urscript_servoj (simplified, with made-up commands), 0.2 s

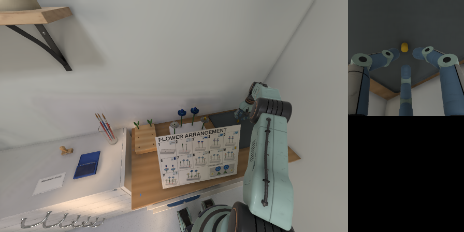R joints 43 62 43 7 68 -63, 488 -470 862, 1 0 -100, 95 30 1, 26, tips 0 -21 146, 19 10 147, -18 10 147. Torso joints 259. Base. Camera 50 187 1509, 66 -20 -72, -28 -96 0
servoj([0.7474, 1.0859, 0.7494, 0.1203, 1.1926, -1.0913])
rq_move(208)
set_thumb([0.000, -0.021, 0.146])
set_index([0.019, 0.010, 0.147])
set_middle([-0.018, 0.010, 0.147])
set_torso([0.259])
set_base([0.000, 0.000, 0.0000])

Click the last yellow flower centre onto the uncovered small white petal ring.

servoj([0.7478, 1.0830, 0.7573, 0.1191, 1.1844, -1.0922])
rq_move(209)
set_middle([-0.018, 0.011, 0.147])
